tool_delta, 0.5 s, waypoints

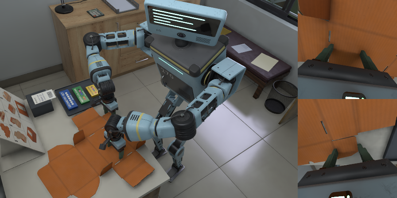R -143 1067 909, 4 100 -3, -68 5 74, 62. L -90 1066 677, -1 100 -1, -68 0 73, 83. Base. Camera 1081, 5 71 70, 100 -8 0

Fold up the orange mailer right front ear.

R503488476503500499498 L500500520499500500501 B500500501
